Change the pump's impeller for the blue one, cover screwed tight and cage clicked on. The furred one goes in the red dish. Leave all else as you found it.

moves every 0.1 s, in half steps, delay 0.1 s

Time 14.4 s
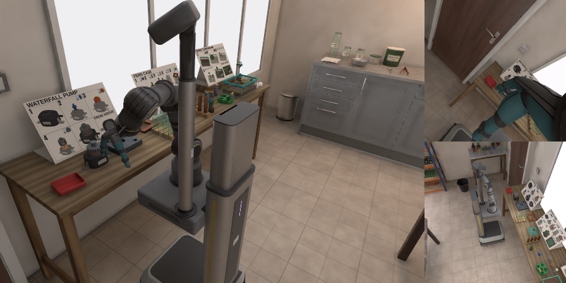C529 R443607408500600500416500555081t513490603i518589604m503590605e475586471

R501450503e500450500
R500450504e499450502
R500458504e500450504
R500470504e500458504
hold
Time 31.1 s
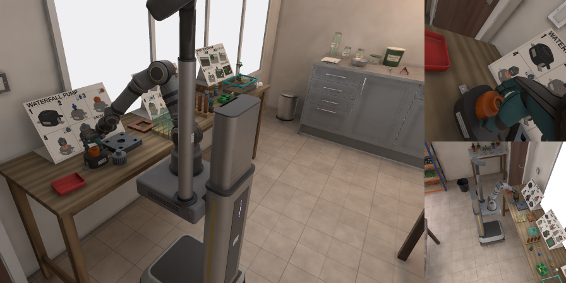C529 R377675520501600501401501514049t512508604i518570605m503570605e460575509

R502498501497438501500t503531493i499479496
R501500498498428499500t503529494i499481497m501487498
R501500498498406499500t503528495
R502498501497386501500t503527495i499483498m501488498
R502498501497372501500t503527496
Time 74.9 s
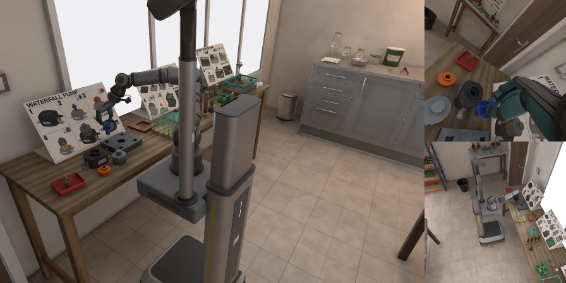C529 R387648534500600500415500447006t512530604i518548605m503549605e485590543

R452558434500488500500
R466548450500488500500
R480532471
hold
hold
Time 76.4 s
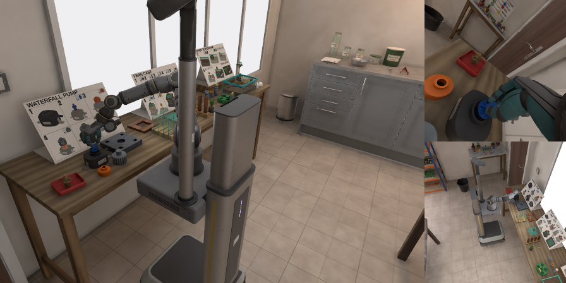C529 R377667520495600500420495440006t512530604i517548605m503549605e473596545

hold
hold
R501514503
R501528503
R500532500
R500524500
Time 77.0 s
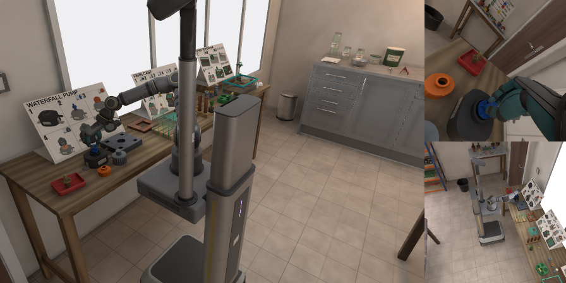C529 R377669520495600500420496440006t512530604i517548605m503549605e472597546

R500512500
hold
hold
Rt501508498i500496499m500495498
Rt500503499i500499499m500498499
R500498500t500499500i500501500m500501500
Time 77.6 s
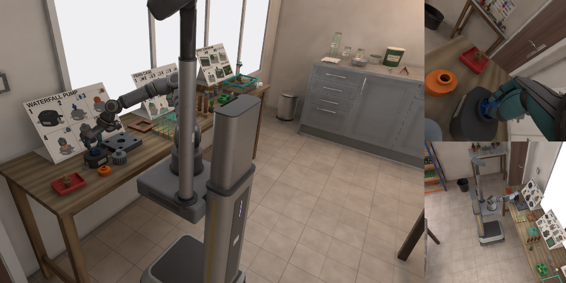C529 R377672520495600500421495440007t512529604i518548605m503549605e471598546

Rt500499500m500502500
R499498502500500496500t500498500i500502500m500502500
R499496502501498491500t500498500i500503500m500502500
R499482502501488491500t500494500i500506500m500506500
R501468498500478496500t500489500i500512501m500511500e495516508
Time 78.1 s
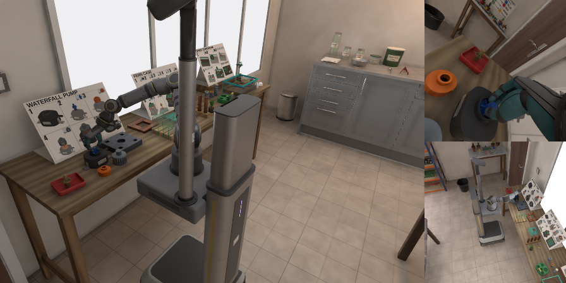C529 R377672520497600500421497439012t512527604i518551605m503551605e470597546

R508456491499470497500t500485500i500516501m500516500
R518456479500468500500t500482500i500518500m500517500
R538466455500468500500t500481500i500518500m500518500
R555482433500468500500t501481500i500518500m500518500
R564502422498468499500
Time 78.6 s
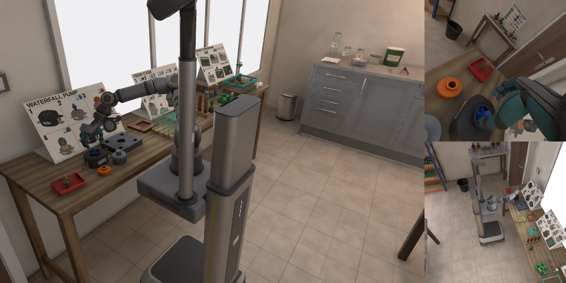C529 R380664516499600500435499424054t512506605i518573606m503573605e471599547

R563520424498468499500
R550542440498468499500
R535560456500468500500
R519568477500468500500
R508564491500470500500
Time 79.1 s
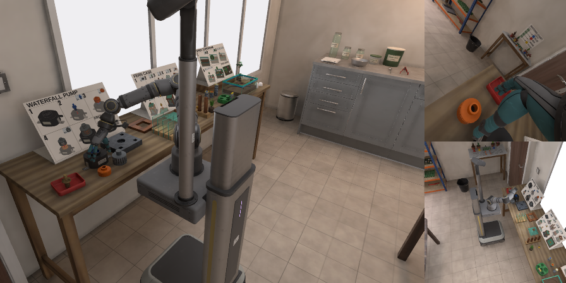C529 R392669501499600500455499411079t513493604i518585606m503585605e473600548

R503542499500480500500
R500520500500490500500
hold
hold
hold
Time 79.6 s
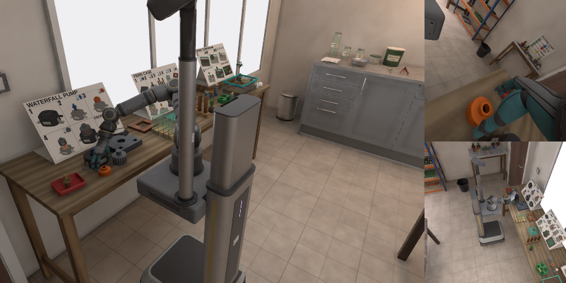C529 R393678500499600500469499405079t513493604i518585606m503585605e469606550

R500518500501500498500t500506500i500497500m500494500
R502536501t500511500i500491500m500489500
R502546501499500497500t499511500i500490500m500488500
R502542501t499510499i500491499m500488500
R500528500t500510500i500490500m500490500
R500514500t500499500i500491500m500498500
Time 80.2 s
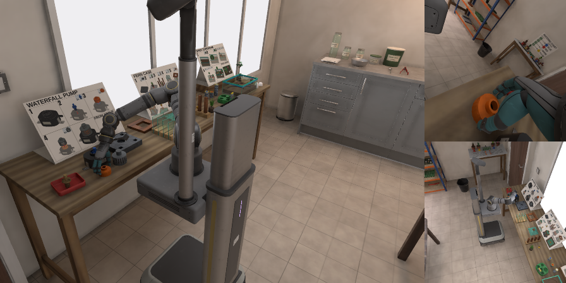C529 R394685500501600499469500405056t513505605i518574606m503572605e467609551

Rt500510499i500497500m501498499
Rt501522498i500493500m501495499
Rt502531495i500488499m500492499
R500502500i499486499m500491499
Rt502529494i499483498m500488498
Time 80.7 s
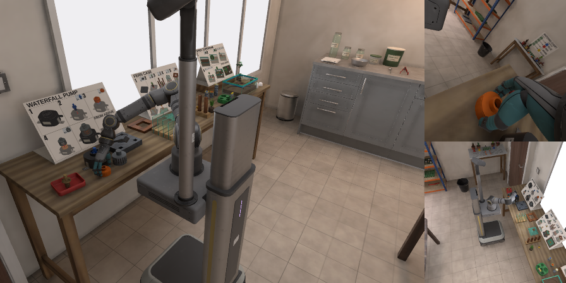C529 R394687500500600499468500405050t513509605i518571606m503571605e466609551

R500500500500498500500
R500492500500486500500e498510503
R500476500500474500500e492514502
R499448502500464500500e489506498
R497424505500462500500e488492492
R491414514500462500500e483490489
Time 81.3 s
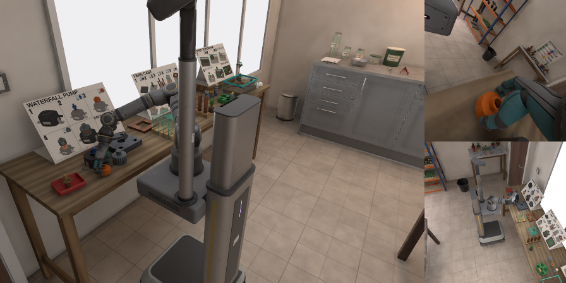C529 R394683500500600500481500402049t513509605i518571606m503571605e465611551

R483416523500462500500e473494487
R468432539500460500500e459506483
R456452555501460498500e445516479
R444474569501462498500
R437488576501462498500
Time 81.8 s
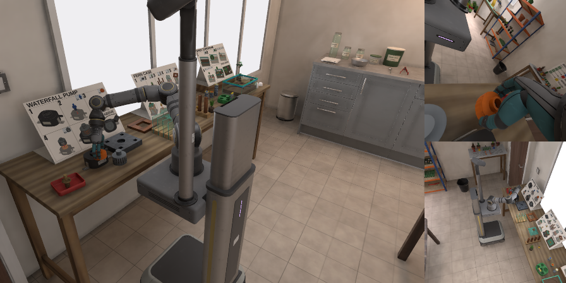C529 R389666506500600500511500401049t513509605i518571606m503571605e458611548

R443498571500462500500
R455502556502464501500t501528494
R474502533502474501500
hold
hold
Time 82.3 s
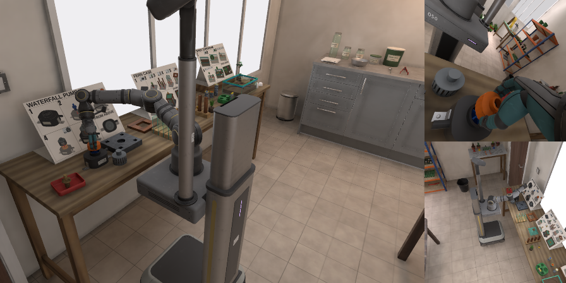C529 R377665520501600499539499408049t513509605i518571606m503571605e442618539

hold
hold
hold
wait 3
R502510501
R502520504498500499500
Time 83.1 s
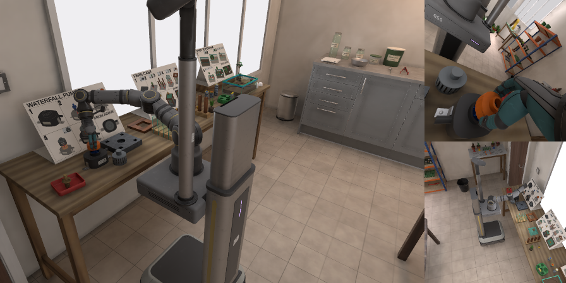C529 R377665520500600500540500408049t513509605i518571606m503571605e442618539

R502528504
R501526503
R502522501
R502518501
R501516503
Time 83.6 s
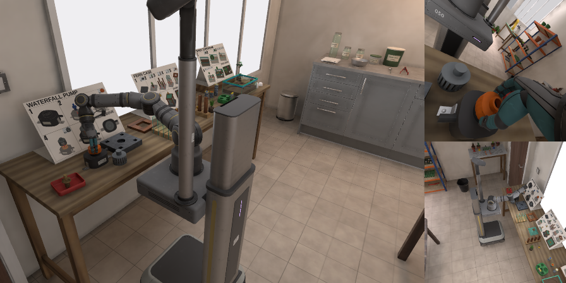C529 R378671520501600499540499408049t513509605i518571606m503571605e442620539

R499514502
R500510500
hold
hold
R501502498500524500500t501531492i499482497m501487497
R501502498502552501500t501533491i499480496m501486497e549492538
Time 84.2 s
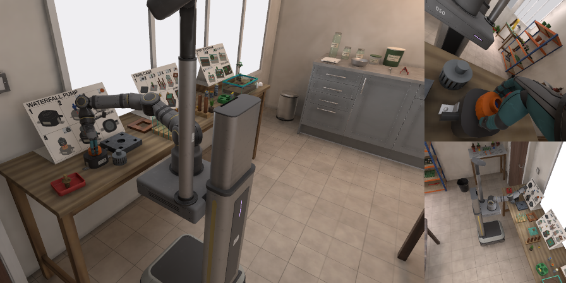C529 R377673521501600499540499408049t513509605i518570606m503571605e442621539

R503502499502590501500t501534491i499480497
R501502498502614501500i499481497m501487498
R501502498499630502500t502532492i499482497
R499502497499634502500t502530493i499483498m501488498
R499502497499634502500t502529494i499485498m501489498
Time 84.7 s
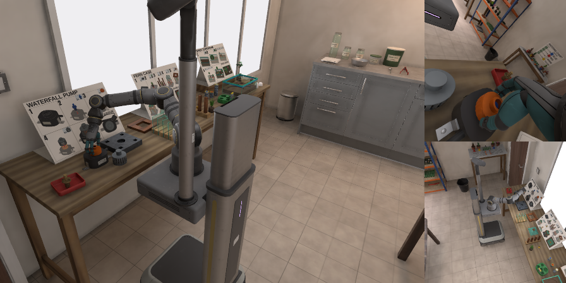C529 R378673520500600501475501403049t511509604i518570605m503571605e458614549

R499502497500634500500t502527495i499486499
R499504497498634499500
R499506497498630499500t503526496i499487499m500490499
R500504500499606502500
R501502503502580501500t505526495i499486498
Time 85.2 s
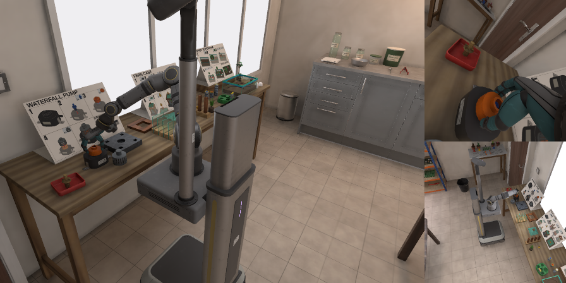C529 R377673519501600500404501471050t510509604i518570605m504571605e468586535

R501504503502560501500t506529494i499484498m500488498e467456380
R501504503501554498500t505531493i499482498m500487498
R502504501501554498500t504534492i499480497m501486498
R500502500501558498500t504534491e474492398
R499502502501560498500i499479497
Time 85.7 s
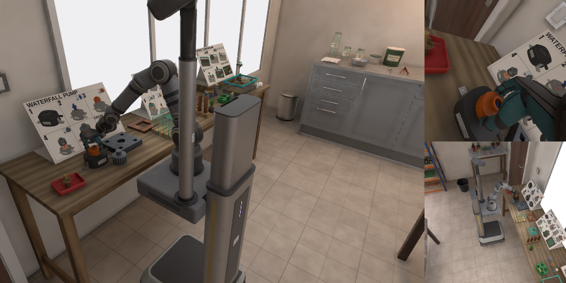C529 R377673519500600500403500523049t512509604i518571605m503571605e460574506

R499502502501562498500t504532492m500485497
R499502502501564498500t504530493i499481497m500486497
R498502503501580498500t503529493i499482497
R498502503501604498500t503528494i499483498m501487498
R498502503503624499500t502527494i499484498m501488498
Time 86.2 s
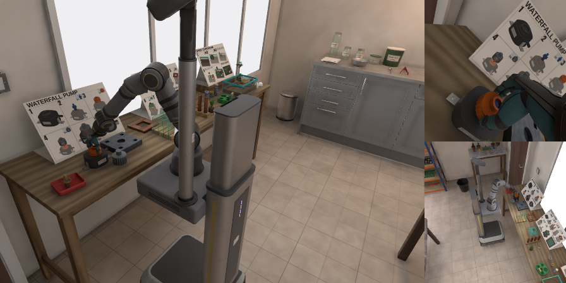C529 R377673520500600499426501567049t513509605i518571605m503571605e456574492

R500502504503632499500t502526495m501489499
R500502504501634498500i499486498
R501502503499634497500t501526495
R502502504499630497500i499487499m500490498
R503502502499624497500
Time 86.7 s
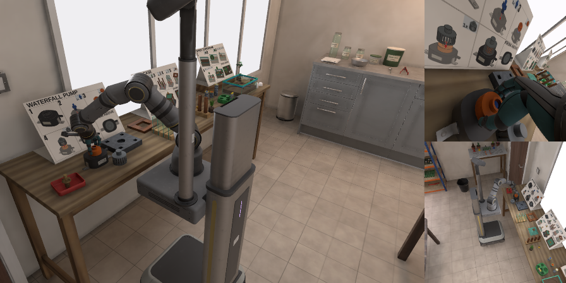C529 R376673520499600500525500597049t513508604i517570605m503571605e438588485

R503502502499602497500
R503502502499576497500
R502502501498544499500t502527494i500485498
R502502501498522499500
hold
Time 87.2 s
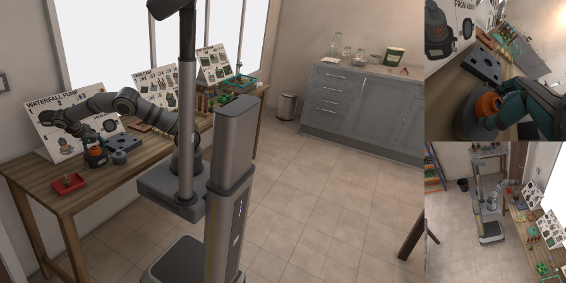C529 R376673521500600500577500564049t513509604i517570605m503571605e430599488

Rt502528494i499485498m501489498
hold
Rt501525496i499486499m501490499
R503502499500498500500t500512499i500494500m500496500
R504502500500496500500t500499500i501500500m499500500
R504502500500494500500i500501500m500501500
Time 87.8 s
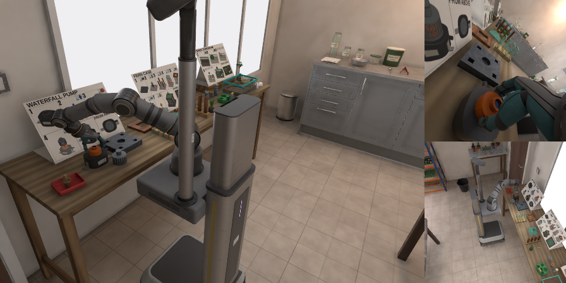C529 R376673521500600500578500562051t513508604i518571605m503571605e430599489

R504502500498492499500t500499500i500502500m500502500
R503500499498476499500t500499500i500503500m500503500
R502500501500454500500t499498500i500504500m500504500
R500500500500424500500t499492500i500508500m500508500e542446486
R500498500500396500500t499493500i500505500m501505500
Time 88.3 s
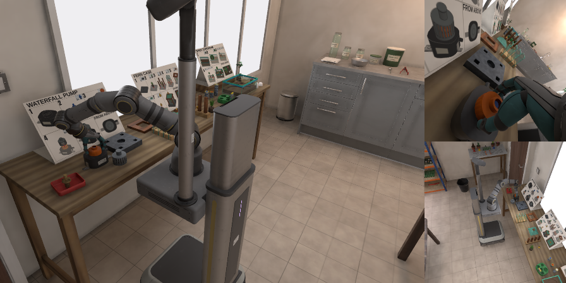C529 R377674521500600500565500576059t513504604i518575605m503575605e432596487

R500498500500378500500t500497500
R500498500500370500500t500501500
R500498500500368500500
R501498498500368500500
R501500498500368500500
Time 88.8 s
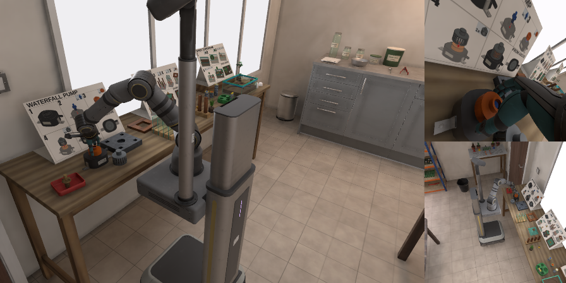C529 R376674520500600500466500594067t513499604i518579605m504579605e449579487

R501500498499370502500
R501500498499388502500
R502498501499414502500
R501498503500434500500
R500500504498444499500
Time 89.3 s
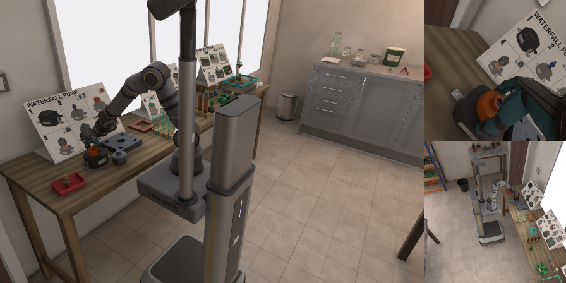C529 R377674519500600500411500545067t513499604i518579605m504579605e457574495

R500500504498446499500
R500500504497444501500e528518613
R498498503497442501500
R498498503496438502500
R499496502496438502500e536560630
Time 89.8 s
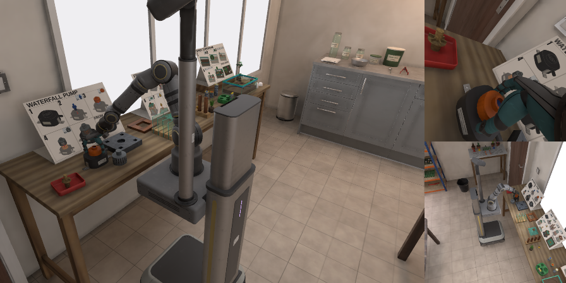C529 R377674519501600501400501501067t513499604i518579605m504579605e462576516

R499494502497422501500
R499494502497398501500
R500496504497378501500
R502496508497370501500
R501500506498368499500
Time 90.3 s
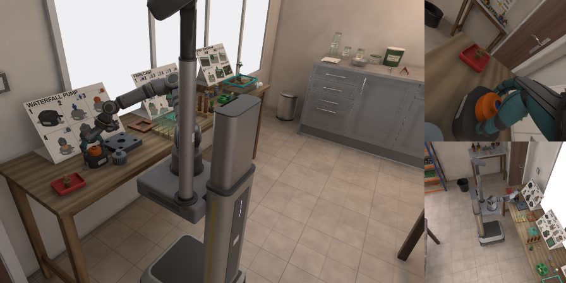C529 R377673519500600501425501434067t513499604i518579605m504579605e469598546

R503502502497368498500
R502502501498372496500
R504502500498378496500
R503500499499398497500
R503500499499424497500
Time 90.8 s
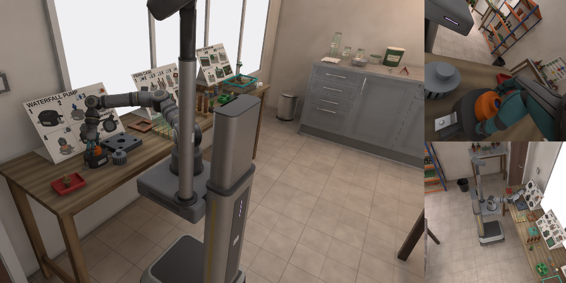C529 R377673520499600500520500402067t513499604i518579605m504579605e447620544

R502500501501454498500
hold
hold
hold
R502500501501502498500t500502500i500499500m500499500
R502500501501504498500t500507500i500494500m500494500
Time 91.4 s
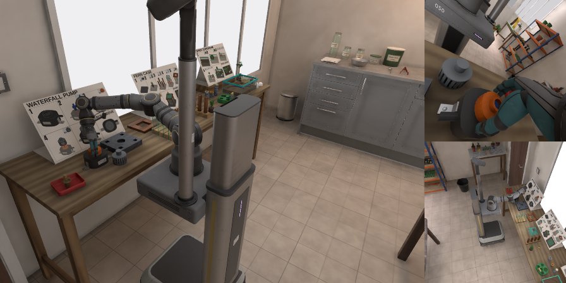C529 R377674520500600500539500408067t513499604i518579605m504579605e442621540

R502498501501506498500t500513500i500488500m500488500
R502498501500510500500i500488500m500488500
R502498501500528500500i500497500m500500499
R500498500500552500500t502522498i499490500m500498499e544494535
R500500500500586500500t503536492i499481497m500492498
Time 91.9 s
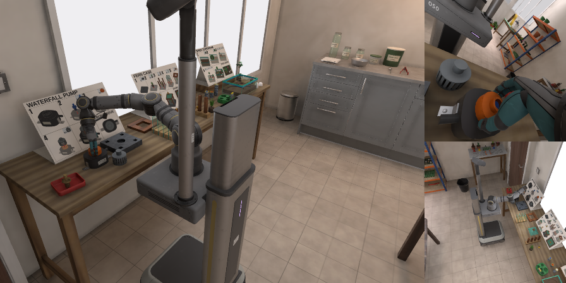C529 R377674520501600501528500404052t512506604i518570606m504571605e446620543

R499498497499612502500t504537491i499478496m500490498
R499498497499626502500t504539489i499474494m500486497
R499498497499630502500
R498498499499632502500
R498500499499632502500t503538489i499477495m501488498
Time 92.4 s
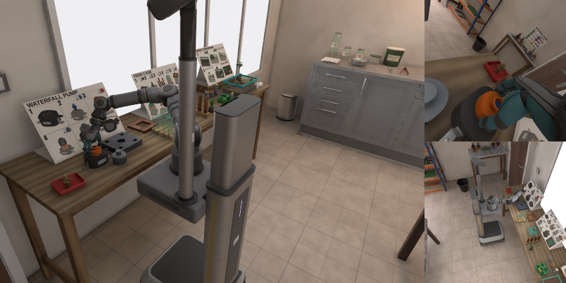C529 R377674520501600501453501412049t513508605i518570605m503570605e463611550

R498502499499632502500t503534491i499479496m501489498
R500504500500628500500t503531493i499482497m500491499
R499502502499606502500t504528495i499483498m500491499
R498500503499580502500t504525496i499485498m500491499e466424353
R500500504500562500500t504524496m501491499
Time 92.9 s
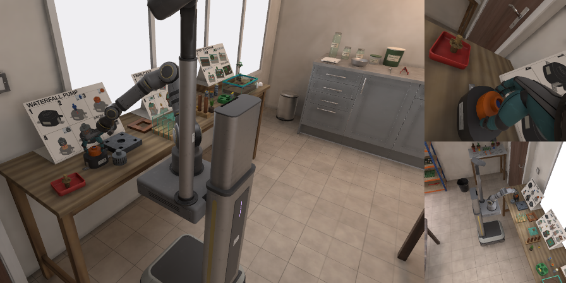C529 R377674519501600500401501490050t511509604i518570605m503571605e465580527

R500500504503554499500t504523496
R499500502503554499500t503525496i499483498e470482391
R499498502502558501500t502530494i499479497m500489498
R499498502500562500500t502533492i499477496m500488498e479498421
R498498503503564499500i499476496m500487498
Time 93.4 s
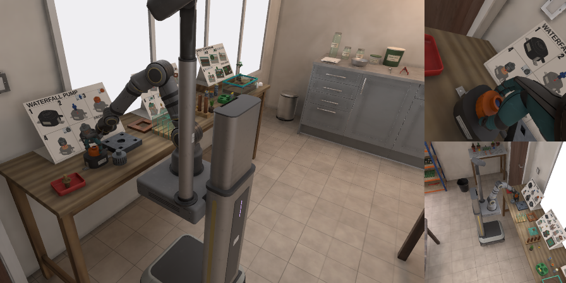C529 R377674520500600499406500535050t513509604i518571605m504571605e459574502

R498498503503568499500
R497498505503588499500i498477496
R498498506503610499500
R500498504503626499500t502532493i498479497m500490498
R501498506501630498500t501531493i499481497
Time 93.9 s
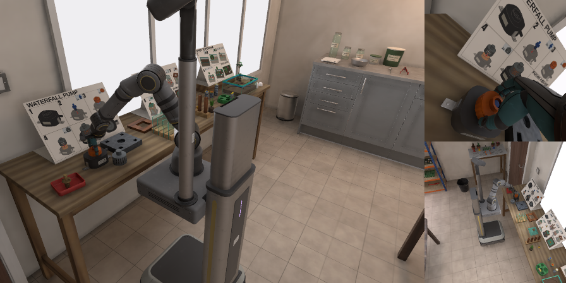C529 R377674520499600499444501583049t514508605i518570605m503570605e453576490

R502498504500632500500t501529494i499482497m501492498
R502500504500630500500t500528495i499484498m501493499
R502500504501626498500t500527495
R503500502501616498500e433574519
R503498502499594497500
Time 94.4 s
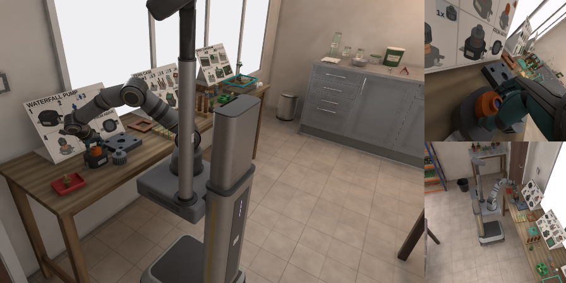C529 R377674520499600500540500592050t513507605i518570605m504570605e438589486

R503498502498566499500t501528495
R503498502498536499500t501530494i500482497m500491498
R503498502500516500500
Ri499482497
hold
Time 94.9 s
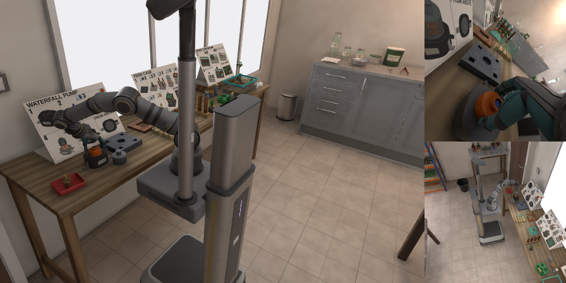C529 R377674520500600500578500562050t513507605i519570605m503570605e430598490

hold
R503498502500496500500t500515498i500491499m500496499
R503498502500494500500t499500500i501500500m501500500
R503498502500492500500t500499500i500501500m500501500
R502498501498488499500t500499500i500502500m500502500
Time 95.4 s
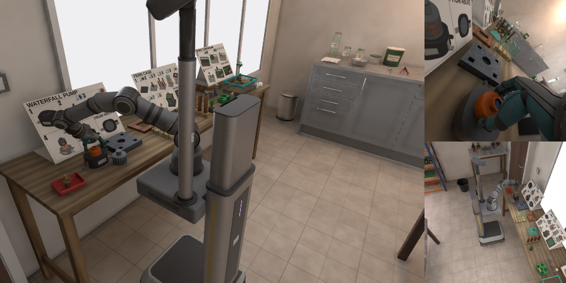C529 R377674521499600501578500563051t513506604i519570605m503570605e430598490

R500498500498472499500t499500500i500503500m500503500
R499498502500450500500t499499500i500503500m500504500
R499498502500418500500t499493500i500508500m500508500
R499500502500394500500t500494500i499506500m500506500
R500498500500380500500t500497500
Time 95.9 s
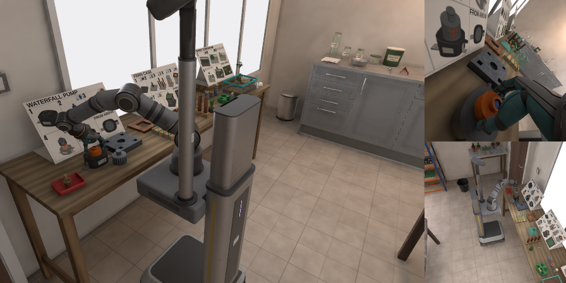C529 R377674521500600500557500582061t513502604i518575606m503575605e434593488

R500498500500376500500t500501500
R499498497500374500500
R500500500500374500500
R501500498499374502500
R503498499497380501500
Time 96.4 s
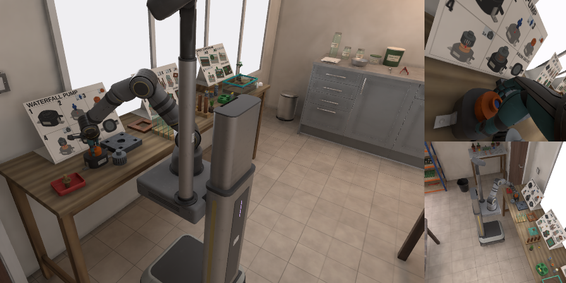C529 R377674520500600500466500594067t513499604i518578605m504579605e449579488

R503498499499400502500
R501498503499422502500
R499500502499436502500
R499500502498442499500
R501500503498444499500
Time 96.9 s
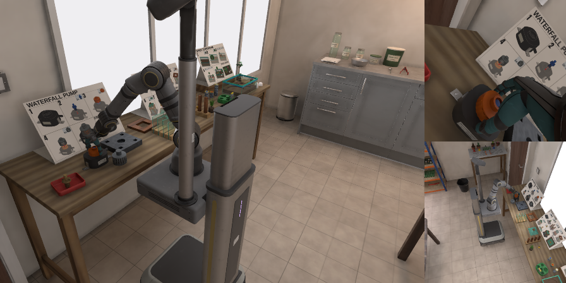C529 R377674520500600500411500545067t513499604i518578605m504579605e457574496

R501500503498446499500
R499498502499448502500e528520605
R499498502499448502500e530530606
R499498502497446501500e531544612
R500500500497424498500
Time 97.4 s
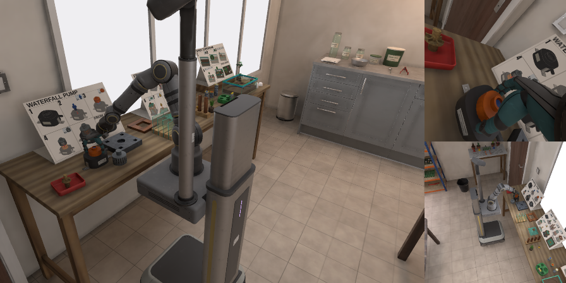C529 R377675520501600501400501501067t513499604i518578605m504579605e464578523

R499498502497400501500e539624662
R500494504496382502500
R501494506496376502500
R502498504497374501500
R503502502498374499500
